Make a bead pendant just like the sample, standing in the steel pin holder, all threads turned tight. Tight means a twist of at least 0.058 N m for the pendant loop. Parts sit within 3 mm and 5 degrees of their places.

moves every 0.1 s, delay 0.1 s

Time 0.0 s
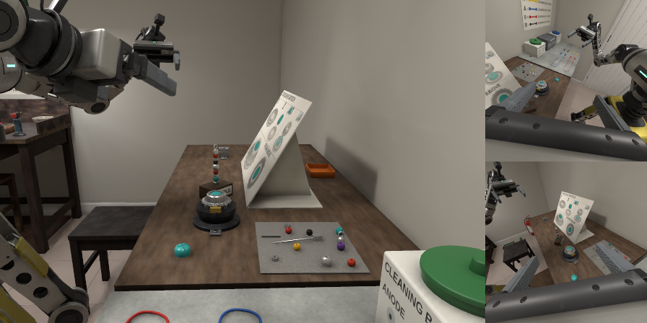C515 R462511376537538585593491464110e402550319 L442503486521538410403497476110e376529540

hold
B499500497
B497500488
B493500475
L500500499 B489500462
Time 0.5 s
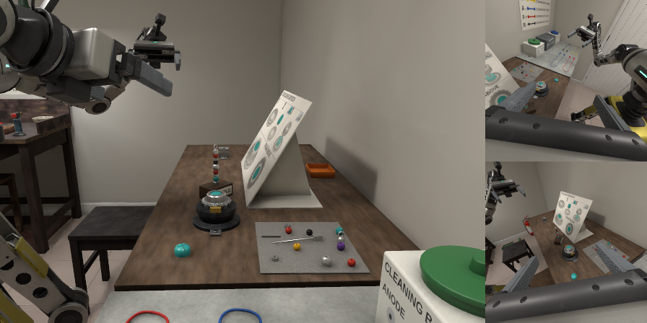C515 R460511373538538584592491462110e400550318 L442503484519538409402497479110e377529540

R499500498 B486501451
L500500499 B484501442
B482501434
B480501428
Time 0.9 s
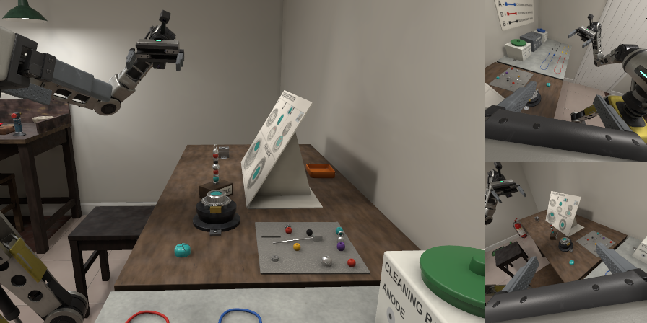C515 R445511355551538577585491448110e380550311 L445503467505538408400497494110e388529534

L500499499 B479502425
B479502423
B479502423
R500500500 B480501426
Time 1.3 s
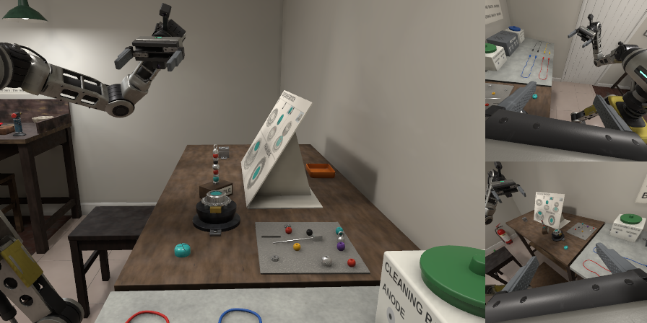C515 R419511334567538563571491430110e346550306 L444503443483538409401497517110e404529521

B481501431
B483501437
B485501445
L500500501 B488500456
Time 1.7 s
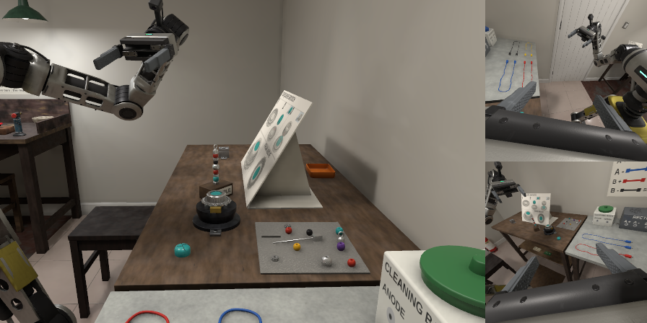C515 R392511321579538549555491417110e314550308 L439503422465538414407497536110e416529506

B491500467
R501500501 B494500479
R502500501 L501501501 B499500492
B508500504
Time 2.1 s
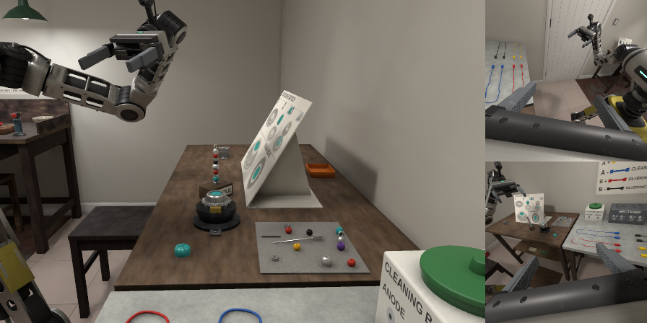C515 R380511317583538541548491413110e298550311 L435503414458538418410497544110e420529498

L501501501 B521500514
B535501523
R503501500 B547501530
B555502535
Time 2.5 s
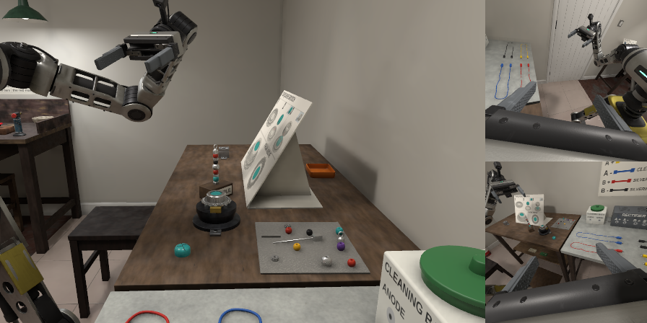C515 R395511316580538545552491415110e310550308 L446503416462538415408497540110e425529499

L501500500 B559502538
B560502538
L500500501 B557502536
B549502531
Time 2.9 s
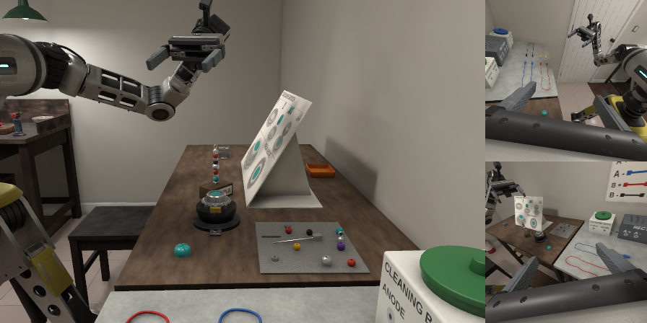C515 R432511318575538554561491422110e347550300 L471503423472538412404497529110e440529503

B538501525
B525500517
R497499499 L498499499 B511500507
hold
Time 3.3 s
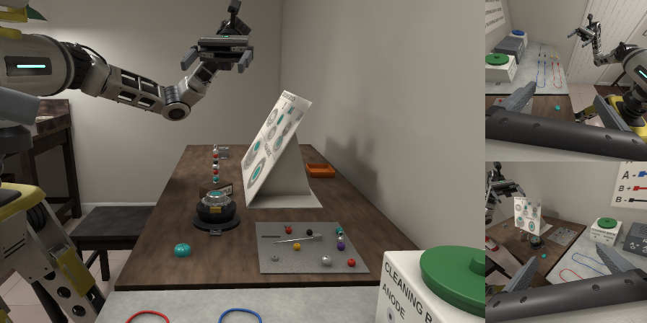C515 R453512321571539559567491426110e373550297 L485503429478538410403497523110e450529507

hold
hold
hold
L501500500
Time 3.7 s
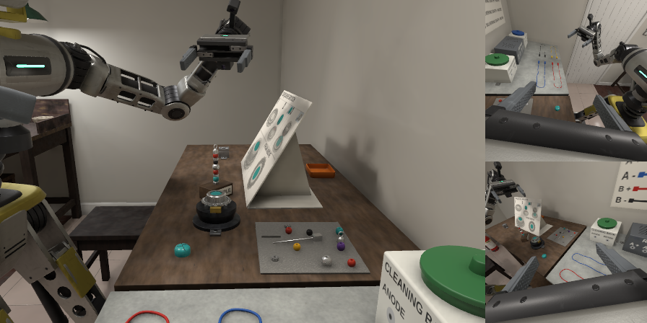C515 R452511321571538559566491426110e373550297 L484503428478538410403497523110e450529507

hold
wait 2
L501502498501499501500
L505508494504496503500
L510517489509492506500
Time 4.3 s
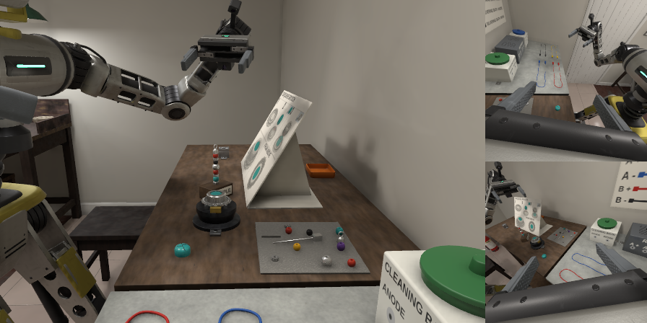C515 R452511321571538559566491426110e373550297 L485503428478539410402496522110e450529507

L516526484513487508500
L520535480516483509500
L523542479519478510500
L526546480520474509500
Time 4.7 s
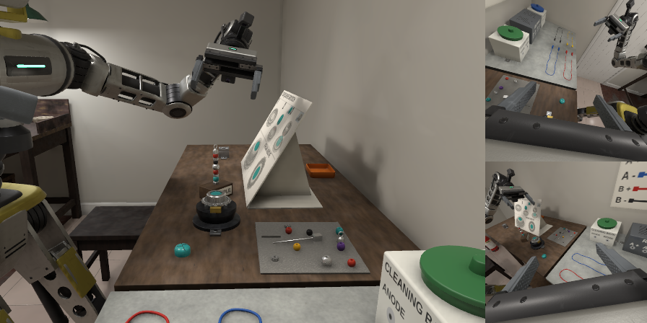C515 R452511321571538559566491426110e373550297 L492516420491555417402481498110e452528505

L528547483519472506500e508493492
L528547486517471502500e507492494
L527543489515472498500e507491494
L525537491511473496500e507492493
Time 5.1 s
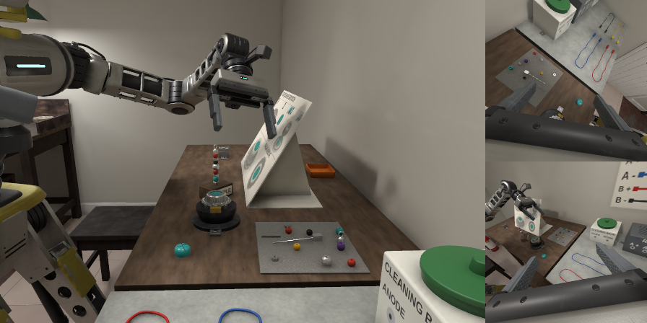C515 R452511321571538559566491426110e373550297 L504536413517575436413480454110e455525502

L522531493508476493500e506492494
L519525495505480491500e505493495
L515518495503484491500e505493495
L511513495501489492500e504494496
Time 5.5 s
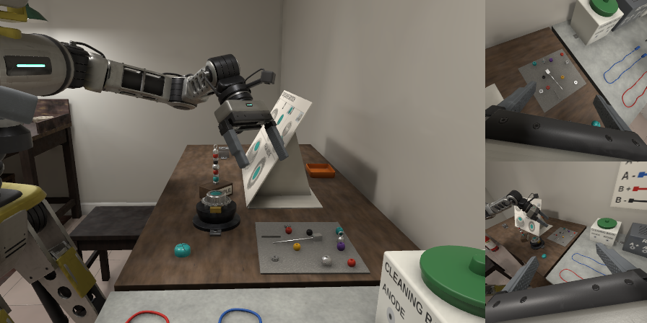C515 R452511321571538559566491426110e373550297 L513549410543578455432495427110e458521499

L507509496500493494500e503495497
L504506498500495496500e501497500
hold
hold
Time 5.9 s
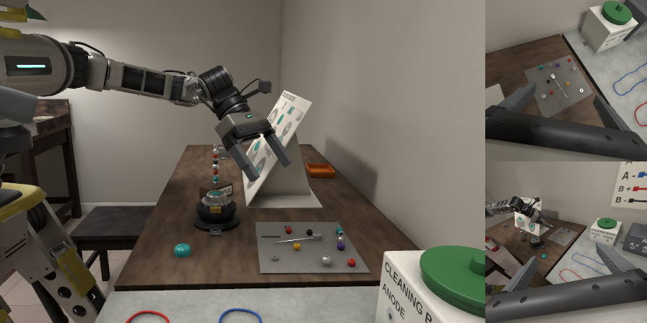C515 R452511321571538559566491426110e373550297 L515552409553575460440500420110e460519498

L500500500
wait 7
L505509499500493501460
L511519497502485503460
L516527495503478505460
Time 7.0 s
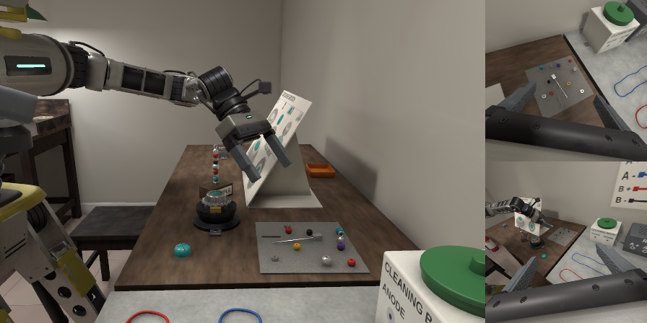C515 R452511321571538559566491426110e373550297 L516554409554575462443500418110e460520496

L518532494503474506460
L519535495502472507460
L519533495501472507479
L517532495501473506500
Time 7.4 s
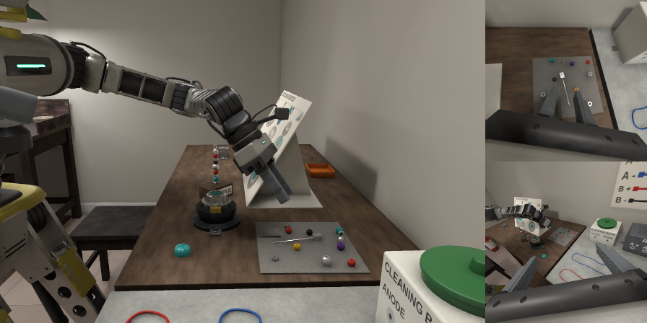C515 R452511321571538559566491426110e373550297 L524567406557581486476500403030e464525481

L514529495501476506500
L510520496500483504500
L506512497500490502500
L503506499500494501500
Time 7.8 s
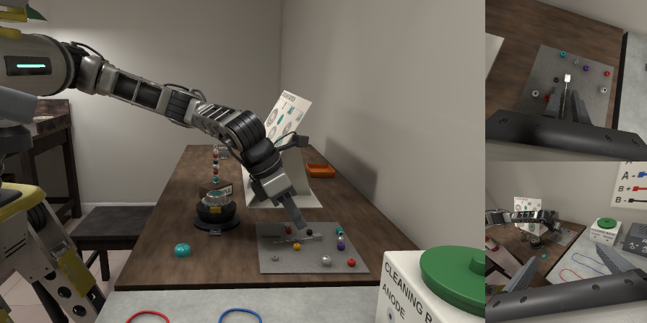C515 R452511321571538559566491426110e373550297 L530579404551586505510500400020e465529464

L501503499
hold
hold
L500500500
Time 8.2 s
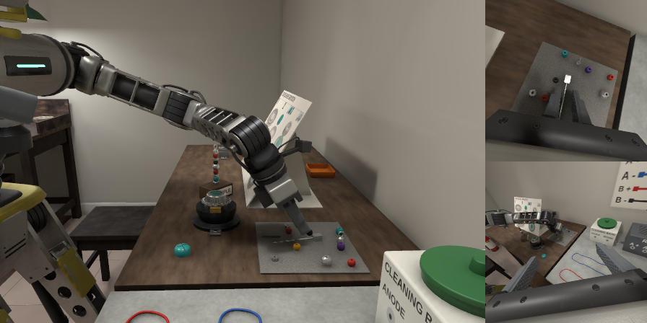C515 R452511321571538559566491426110e373550297 L531580404550586508515500401020e465529460

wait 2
L500507500
L500514501
L500515500
L501511500
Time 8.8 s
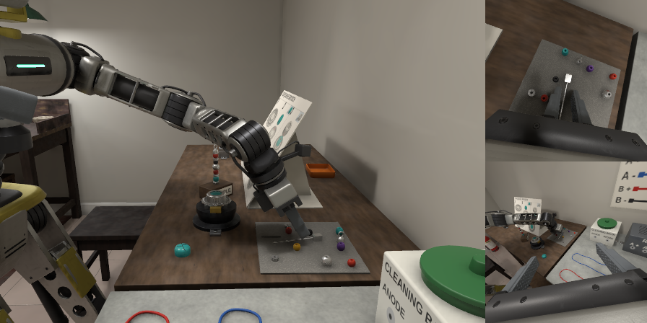C515 R452511321571538559566491426110e373550297 L531584404550586508515500401020e464530460

L500507500
L500504501
hold
L500503501500500501500
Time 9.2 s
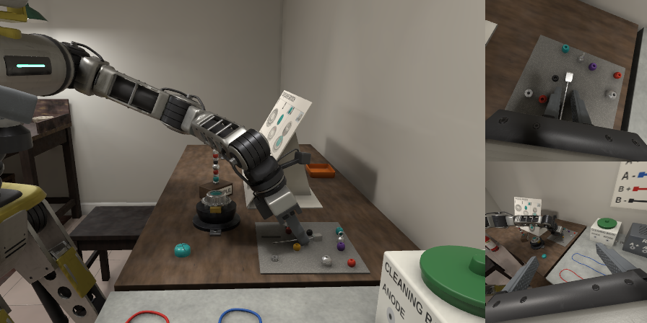C515 R452511321571538559566491426110e373550297 L531586404550586507515500401020e464531460

hold
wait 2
L500501501
L500500501500500500480
hold
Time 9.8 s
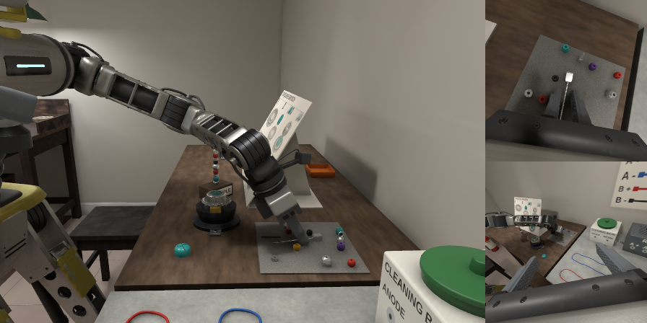C515 R452511321571538559566491426110e373550297 L531586404550586507515500401020e464531460

hold
L500500500
L500498500
L500485501
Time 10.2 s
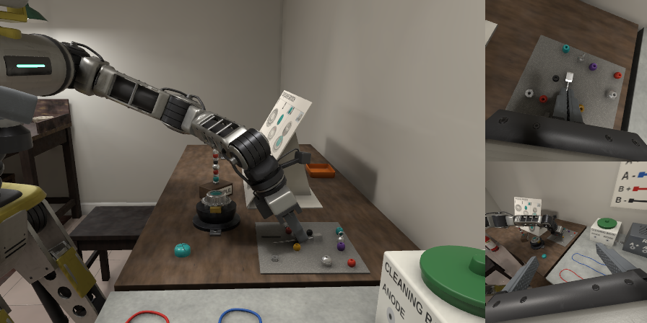C515 R452511321571538559566491426110e373550297 L531586404550586507515500401002e464531460

L499469503501501500500
L493454512504503500500
L487446523507506499500
L483444533510507499500
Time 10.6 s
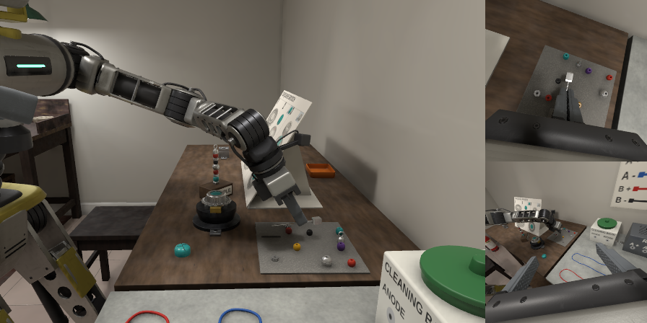C515 R452511321571538559566491426110e373550297 L529575406550586509513502401002e466527464

L481446538513508499500
L479450542515509500500
L478454546516509501500e497468537
L477460551518510502500e493462540
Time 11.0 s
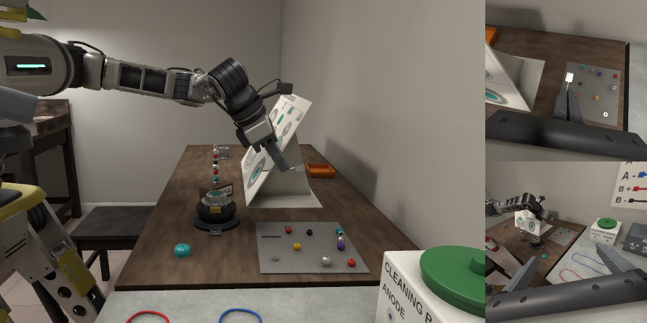C515 R452511321571538559566491426110e373550297 L521551422554583517501519402002e467516480

Re501500500 L476465555520510503500e488456541
L476473559522510505500e482454542
L476480563523510507500e476457541
L476489566523510509500e472470540
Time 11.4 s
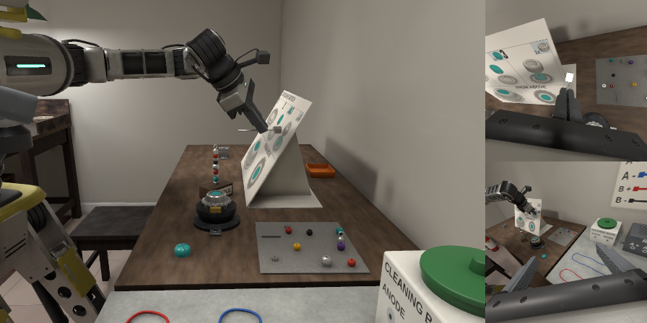C515 R452511321571538559566491426110e374550297 L511536445555578531485546412002e462498497

L476497567523510511500
L478505567523509513500
L479510567523509514500
L481515567523508516500
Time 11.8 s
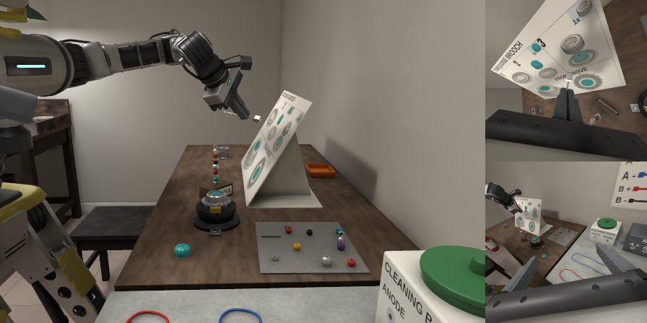C515 R452511321571538559566491426110e374550297 L502534473550572549465568436002e449491514

L482519565521507517500
L483522564520506519500
L484523563519506520500
L486524563518506521500e473508516
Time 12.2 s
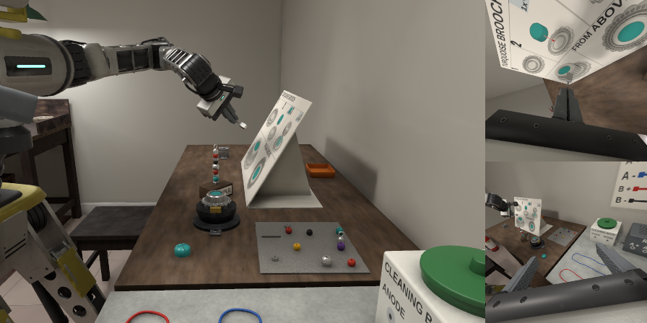C515 R452511321571538559566491426110e374550297 L494542502539565566441572464002e435495527

L487525563516505522500e474509514
L488525562515504523500
L489525562514503525500
L491523563512503526500
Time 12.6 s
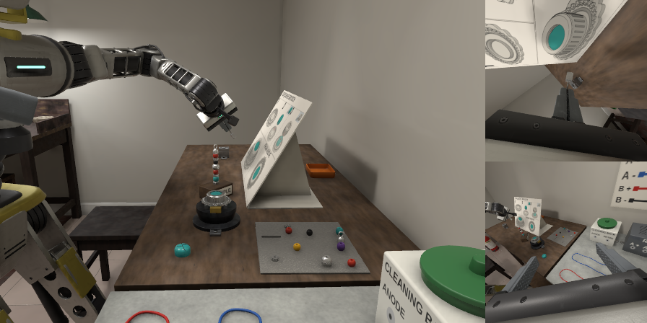C515 R452511321571538559566491426110e374550297 L488553529524557578418555485002e424500533

L493521563511503527500
L494517560509502527500
L496512554507501524500
L498507539504500517500
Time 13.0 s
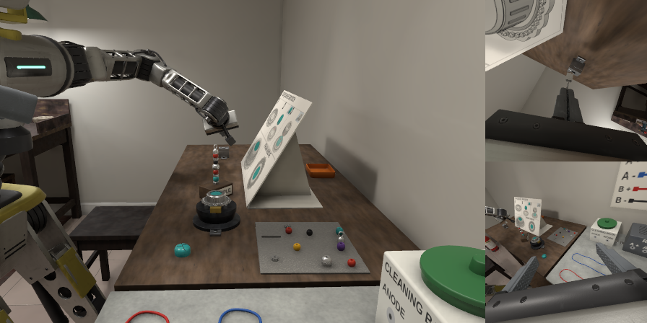C515 R452511321571538559566491426110e374550297 L485562556505549587402520495002e422502534

L500504523502500511500
L501502510501501506500
L500501504
L500500502
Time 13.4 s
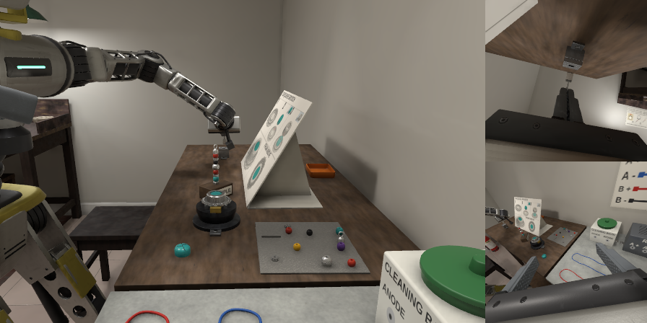C515 R452511321571538559566491426110e374550297 L484564568497545589400501496002e425503533

hold
hold
hold
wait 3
L499503509500500501500
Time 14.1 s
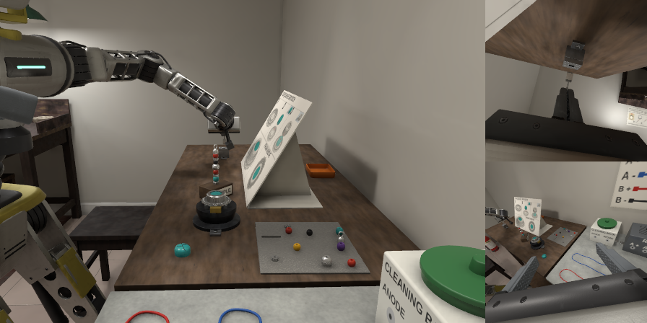C515 R452511321571538559566491426110e374550297 L484564569497545589400501496002e425503533

L498507517
L497509516500501500500
L499508510
L500506505
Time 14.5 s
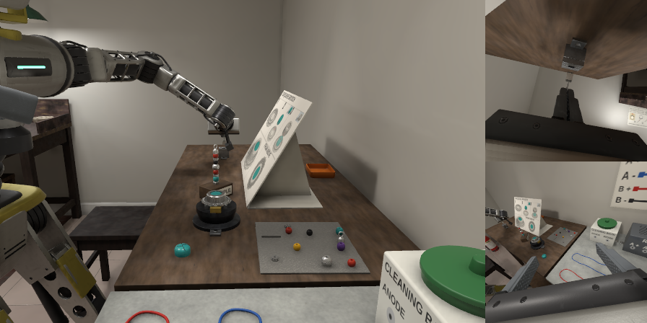C515 R452511321571538559566491426110e374550297 L483567574497545589400500496002e424504533

L500504501
L500503499
L500503500
L500504500
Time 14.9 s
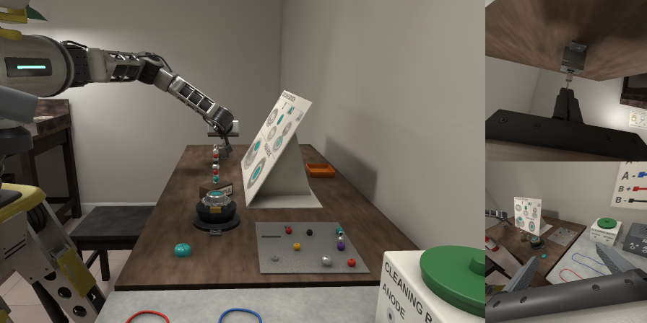C515 R452511321571538559566491426110e374550297 L483569575497545589400500497002e425504533

L500504500
L500504500
L500505500
L500506500
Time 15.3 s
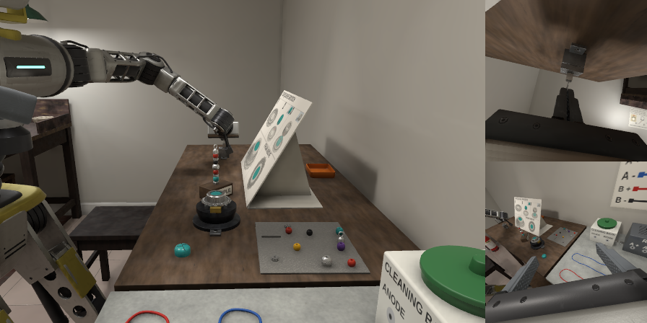C515 R452511321571538559566491426110e374550297 L483570575497545589400500497002e425505532

hold
hold
L500502500
L500504500
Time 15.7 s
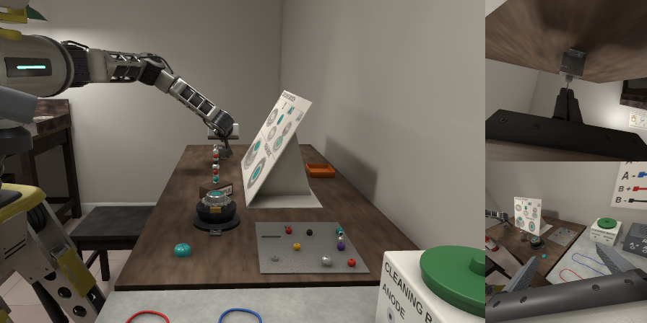C515 R452511321571538559566491426110e374550297 L483571575497545589400500497001e426505532

hold
L500502500500500500521
L500501500
hold
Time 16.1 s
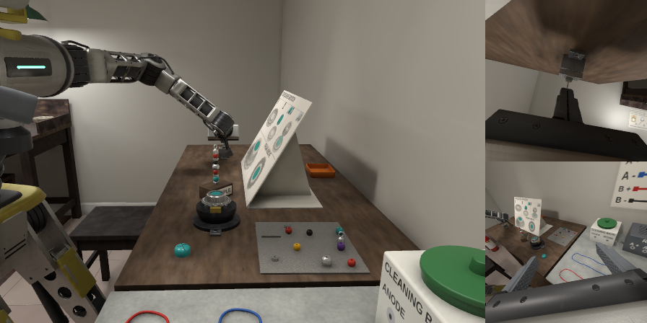C515 R452511321571538559566491426110e374550297 L483572575497545589400500497009e426505532

hold
L500498498
L500492489499498498500
L500485481498496493500
